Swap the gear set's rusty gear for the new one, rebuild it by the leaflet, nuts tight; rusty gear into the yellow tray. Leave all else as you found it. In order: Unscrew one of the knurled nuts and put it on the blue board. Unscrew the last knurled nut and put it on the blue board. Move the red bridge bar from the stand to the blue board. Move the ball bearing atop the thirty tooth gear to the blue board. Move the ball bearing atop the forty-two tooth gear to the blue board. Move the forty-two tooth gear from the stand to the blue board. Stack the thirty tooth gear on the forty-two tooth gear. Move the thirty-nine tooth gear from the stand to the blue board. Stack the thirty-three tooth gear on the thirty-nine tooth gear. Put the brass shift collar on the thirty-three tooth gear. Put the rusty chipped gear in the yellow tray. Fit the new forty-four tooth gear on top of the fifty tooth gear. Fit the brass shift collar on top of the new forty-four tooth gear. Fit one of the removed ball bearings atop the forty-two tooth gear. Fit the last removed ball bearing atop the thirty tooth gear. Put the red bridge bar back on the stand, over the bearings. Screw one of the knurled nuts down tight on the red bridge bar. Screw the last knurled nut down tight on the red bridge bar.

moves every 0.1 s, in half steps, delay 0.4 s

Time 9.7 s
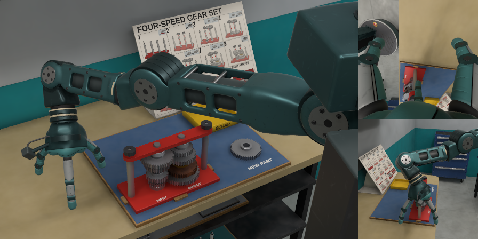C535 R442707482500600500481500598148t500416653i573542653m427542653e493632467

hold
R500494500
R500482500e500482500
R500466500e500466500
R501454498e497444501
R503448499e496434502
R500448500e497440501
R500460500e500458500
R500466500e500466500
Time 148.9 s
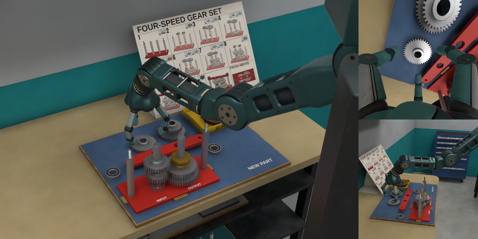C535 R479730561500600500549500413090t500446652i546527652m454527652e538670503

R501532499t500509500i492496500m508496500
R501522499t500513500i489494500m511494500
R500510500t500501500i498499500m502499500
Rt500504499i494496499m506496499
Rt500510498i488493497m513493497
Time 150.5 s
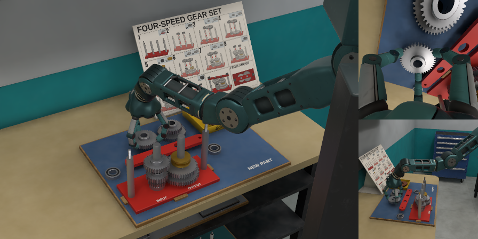C535 R481731558500600500550500413069t500456652i536521652m463521652e542675500

R542420441499492499500
R546430434499492499500
R552448428499490499500
R557468422499490499500
R550484432499490499500
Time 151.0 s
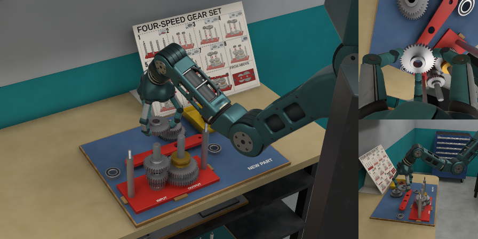C535 R491709544499600501555501417069t500456652i536521652m463521652e548683493

R536492452
R520496472499496499500
hold
R500498497
R500498500499500499500
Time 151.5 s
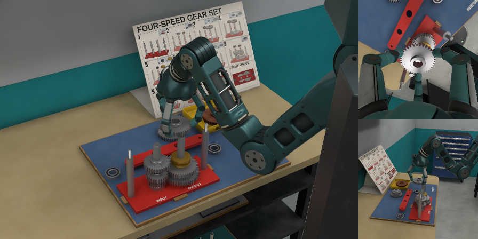C535 R504700526499600501562501422069t500456652i536521652m463521652e554689485

hold
hold
R501510499
R501524499
R501540499
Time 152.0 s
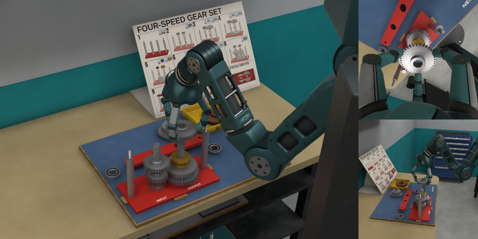C535 R506700524500600500563500422069t500456652i536521652m463521652e555690484

R503552500
R503562500
R501564499
R501548499
R501530499t500512497i485491496m515491496
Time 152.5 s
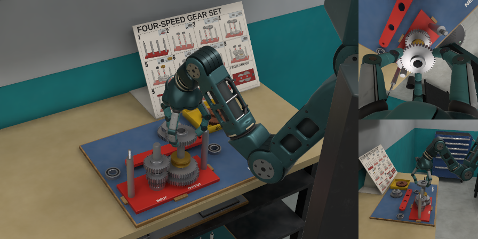C535 R506707524500600500563500422069t500456652i536521652m463521652e559693481

R501514499t500504499i495497499m505497499
Rt500499500i501500500m499500500
Rt500499500m499501500
Rt500499500i502501500m498501500
R500500500t500498500i502501500m498501500
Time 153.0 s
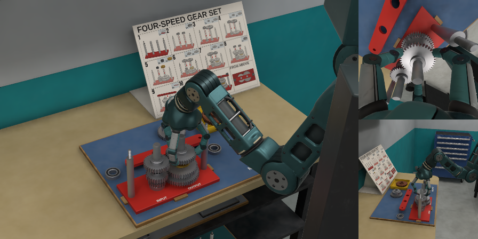C535 R506720524500600500563500422069t500456652i537521652m463521652e565695478

Rt500495500i506503500m495503500
Rt500491500i508505500m493504500
Rt500494501m494504501
hold
hold
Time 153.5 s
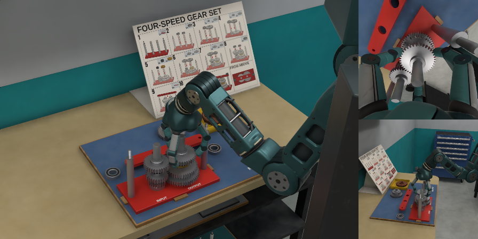C535 R506720523500600500563500422077t500452652i540523652m460523652e565695478

hold
R500490500i500500501
R500470500
R500446500
R500424500
R496420510t500504500i496498500m504498500
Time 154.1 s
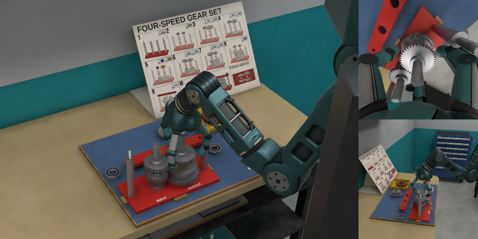C535 R506720523500600500563500422091t500446653i547527652m453527653e564695478

R486442530500504500500t500505500
R477472555499510499500i496498500m504498500
R470504581499514499500t500505500i496498500m504498500
R469528596500514500500t500505500i496497500m504497500
R475546599501514501500t500503499i496498499
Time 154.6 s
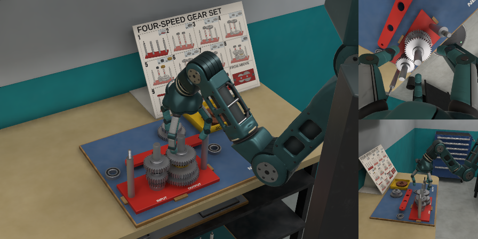C535 R505703525500600500563501422088t500448653i545526653m455526653e555690485

R485554597501516501500t500501500i499499500m501499500
R492558595501516501500t500504499i495497499m505497499
R499558596503516503500t500501500i499500500m501499500
R505558596504514501500
R510554587503512500500
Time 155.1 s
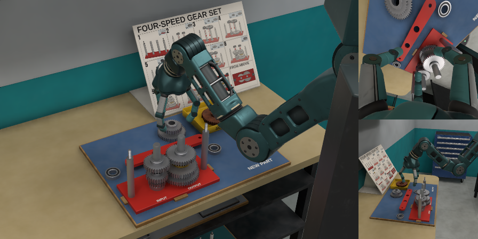C535 R498708548501600499553499415075t500454652i539523652m460523653e550683497

R509540568501510501500
R505526542503508503500
R502512518
R502504504
hold
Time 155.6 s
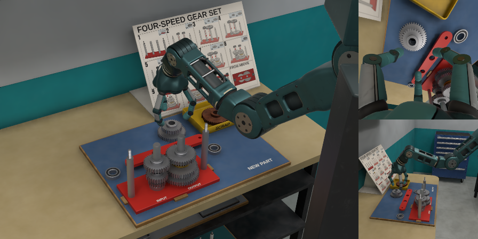C535 R499724574501600499540498409072t500456652i538522652m462522653e548674508

hold
hold
R500514500
R500526500
R500538500
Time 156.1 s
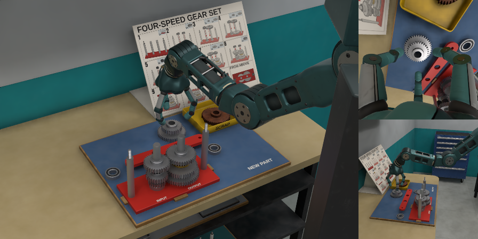C535 R499725576500600500539500408072t500456652i538522652m462522653e549673509

R500542500t500502500i498499500m503498500
R500534500t500508500i493496500m507496500
R500520500t500512500i490494500m511494500
R500508500t500511500i490494500
R500502500500498500500t500504499i494497499m506496498
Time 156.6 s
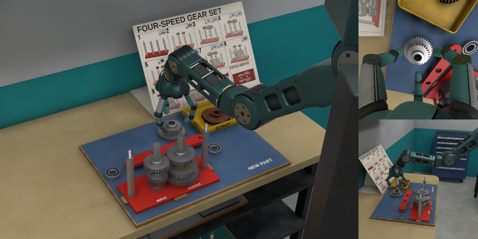C535 R499732576500600500539500408072t500456652i538522652m462522653e549674509

Rt500508497i489494496m513492495
Rt500515494i481489492m521488491
hold
Rt500515495
R501496499
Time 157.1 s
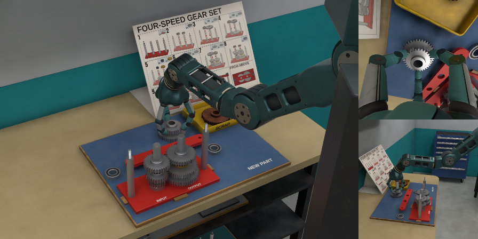C535 R499735576500600500540500408055t500464653i531518653m469518653e549673509

R502482491
R502462480
R504444457500498500500
R507432436500496500500
R510428423500496500500
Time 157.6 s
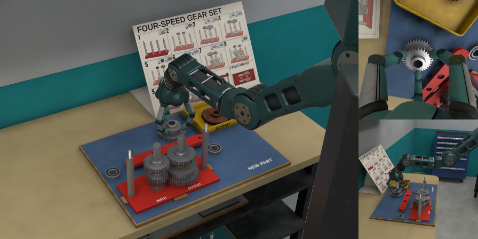C535 R500735576500600500540500408053t500465652i530517652m470517652e549674509

R510428420499496499500
R510428420499496499500
R509428419499496499500
R510434415499494499500
R511440413
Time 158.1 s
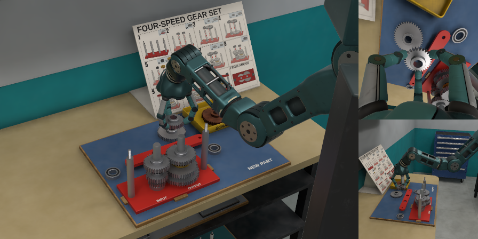C535 R501719561499600501542501409052t500465652i530517652m470517652e552683498

R512456406499496499500
R512472406499494499500
R510488423
R506494449497498497500
R503498473
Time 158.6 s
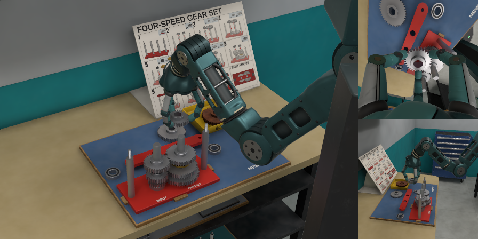C535 R504702539499600501545501411052t500465652i530517652m470517652e552687489

hold
hold
hold
hold
R500512497
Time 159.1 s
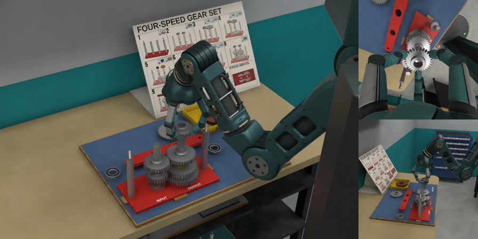C535 R506700524500600500548500412052t500465652i530517652m470517652e553689484

R499530499
R500550500
R501560501
R501552499m519488492
R501536499501498501500t500511497i486492495m515490495
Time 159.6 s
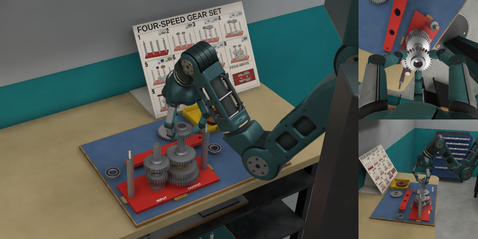C535 R506702523501600500548500412052t500465652i530517652m470517652e555690483

R500518500t500504499i495497499m505497499
R500504500t500499500i501500500m499500500
Rt500499500i501501500m499501500
Rt500498500i501501500m499501500
Rt500498500i502501500m498501500
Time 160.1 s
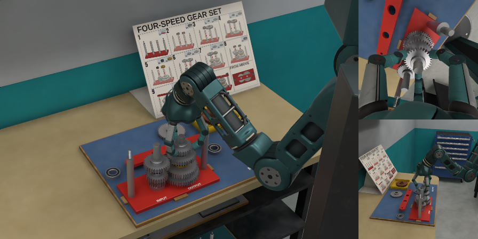C535 R506715524500600500549500413053t500465652i530517652m470517652e561694479

Rt500494500i505503500m495503500
Rt500493500i508504500m494504500
Ri506503500
hold
R500496500t500497500i503501500m497502500
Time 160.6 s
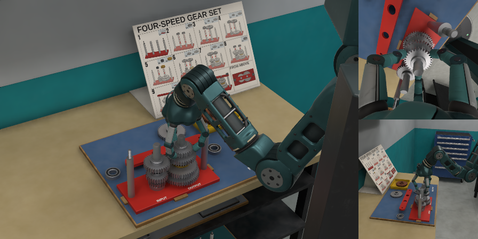C535 R506715524500600500549500413059t500462652i532519652m467519652e561694479

R500476500t500492500i507504500m493504500
R499456501t500488500i510506500m489506500
R495440509
R491440522
R480462549500504500500t500498501
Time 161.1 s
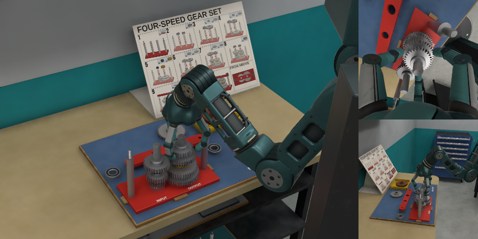C535 R506714523500600500549500413074t500455652i539523652m461522652e560693479

R474492573499506499500
R473524586499506499500
R476546589500504500500
R482558589501504501500
R489562587503506503500
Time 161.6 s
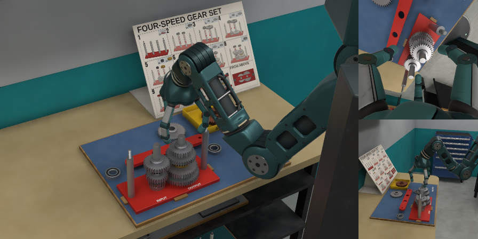C535 R502702533501600500547500412096t500443653i548528652m451528652e551687488

R494564587503506503500
R500564586501506501500
R507564587
R510560582503504503500
R509546562503504503500
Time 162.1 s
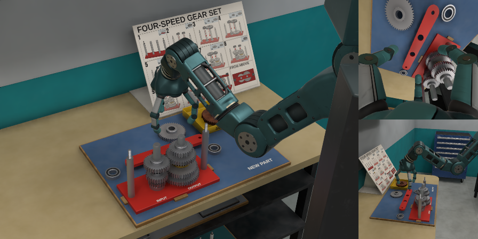C535 R498715554501600499543499410096t500443653i548528652m451528652e550681499

R506530541
R504514520
R500504506
hold
R500500500
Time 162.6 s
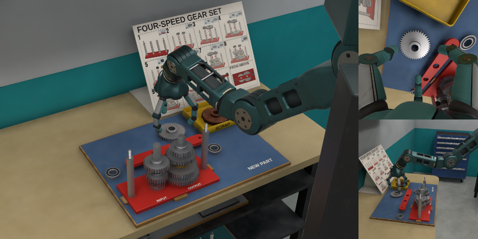C535 R499730575500600499539499408096t500443653i549528652m451528652e549674509

hold
hold
R500514500
R500528500
R500538500
R500540500t500502499i497498500m503499500
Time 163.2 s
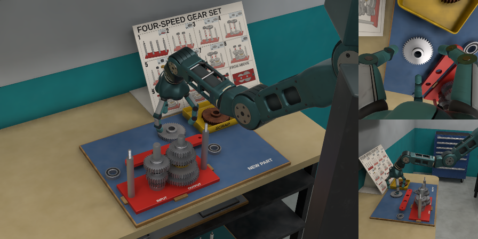C535 R499730576500600500539500408096t500443653i549528652m451528652e549674509

R500534500t500508499i492496500m507496500
R500522500t500512500i489494500m511494500
Rt500507500i495497500m506497500
Rt500505500i494496500m506496500
R501502499t500510499i487492498m513493498
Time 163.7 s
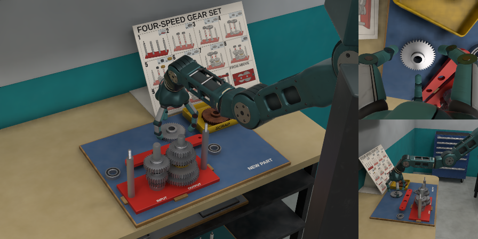C535 R499739576500600500540500408094t500445652i547527652m452528652e548673510

Rt500517497i479488495m520488495
Rt500517496i479488494
hold
Rm519489495
Rt500516497
R501490496
